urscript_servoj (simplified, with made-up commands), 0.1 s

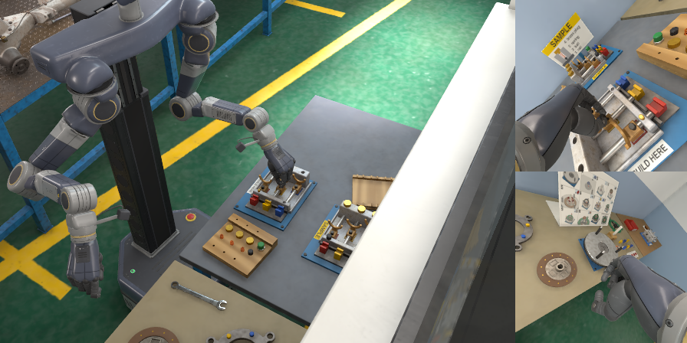R joints 107 53 -78 111 34 -83 39, 354 -521 222, 0 0 -100, 67 -75 0, 10, tips 18 29 106, 18 65 108, 6 43 74, -10 40 66, -21 39 59. L joints 38 -12 -35 107 3 -58 -15, 428 164 60, 6 -1 -100, -99 14 -6, 0, tips 12 -38 123, 17 -56 126, 7 -45 63, -10 -43 56, -22 -42 50. Torso joints 620. Base. Camera 1122 -849 1358, -43 55 -71, 80 60 -2
right: servoj([1.8625, 0.9307, -1.3565, 1.9363, 0.5906, -1.4504, 0.6773])
right: rq_move(228)
right: set_thumb([0.018, 0.029, 0.106])
right: set_index([0.018, 0.065, 0.108])
right: set_middle([0.006, 0.043, 0.074])
right: set_ring([-0.010, 0.040, 0.066])
right: set_little([-0.021, 0.039, 0.059])
left: servoj([0.6674, -0.2065, -0.6120, 1.8725, 0.0473, -1.0134, -0.2567])
left: rq_move(255)
left: set_thumb([0.012, -0.038, 0.123])
left: set_index([0.017, -0.056, 0.126])
left: set_middle([0.007, -0.045, 0.063])
left: set_ring([-0.010, -0.043, 0.056])
left: set_little([-0.022, -0.042, 0.050])
set_torso([0.620])
set_base([0.000, 0.000, 0.0000])

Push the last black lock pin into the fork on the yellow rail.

right: servoj([1.8582, 0.9333, -1.3542, 1.9360, 0.5913, -1.4534, 0.6797])
right: rq_move(227)
right: set_middle([0.006, 0.043, 0.073])
left: servoj([0.6680, -0.2053, -0.6099, 1.8591, 0.0490, -1.0142, -0.2577])
left: set_thumb([0.026, -0.079, 0.100])
left: set_index([0.026, -0.016, 0.099])
left: set_middle([0.007, -0.045, 0.062])
left: set_ring([-0.010, -0.044, 0.056])
set_base([0.000, 0.000, -0.0003])
